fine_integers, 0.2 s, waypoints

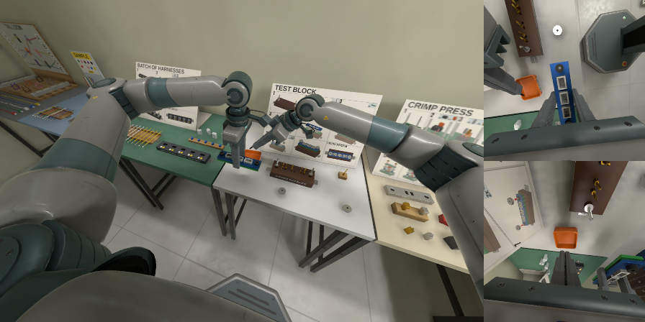R 636 149 871, 3 61 -79, -100 5 0, 1. L 513 181 888, 0 0 -100, -100 1 0, 40. Camera 132 29 1319, 64 24 -73, 35 -94 0
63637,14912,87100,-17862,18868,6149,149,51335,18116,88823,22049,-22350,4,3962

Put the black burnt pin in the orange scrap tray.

63679,15980,86456,-17700,18642,6312,0,51413,18073,88933,22083,-22379,-87,2876
